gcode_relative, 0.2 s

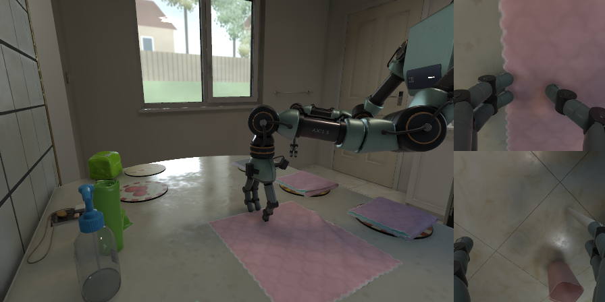R 516 -400 752, 0 0 -100, 0 100 0, 126, tips 0 -75 146, 12 74 147, -12 74 147. L 582 388 778, 1 -1 -100, -67 74 -2, 36, tips 0 27 145, 12 -26 147, -12 -26 147. Camera 500 945 1074, 28 -93 -24, -96 -29 -1

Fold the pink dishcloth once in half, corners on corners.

T2 G91 G1 X-1.6 Y1.7 Z0.0 A0.0 B0.0 C0.0 S37.1
T2 M100 (index) 0.0 1.1 -0.7
T2 M100 (middle) 0.0 1.0 -0.6
